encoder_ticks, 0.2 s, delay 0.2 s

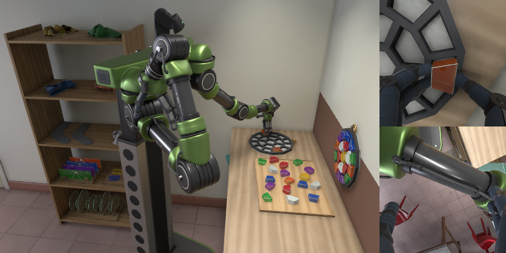R joints 29 79 129 20 115 -14, 232 -342 1447, 0 0 -100, 100 0 0, 126, tips 0 -75 146, 12 74 147, -12 74 147. L joints 70 42 43 -35 -65 -115, 256 860 846, 0 0 -100, -57 82 0, 30, tips 0 25 145, 12 -23 146, -12 -22 147. Torso joints 644. Base. Camera 754 -1014 1855, -45 76 -46, 87 50 -2
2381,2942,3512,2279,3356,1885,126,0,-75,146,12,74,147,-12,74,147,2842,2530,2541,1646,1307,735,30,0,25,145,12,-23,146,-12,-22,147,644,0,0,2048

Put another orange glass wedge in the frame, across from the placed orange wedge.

2382,2942,3512,2280,3357,1885,126,0,-75,146,12,74,147,-12,74,147,2842,2537,2506,1637,1331,754,35,0,28,145,12,-26,147,-12,-25,147,644,0,0,2048
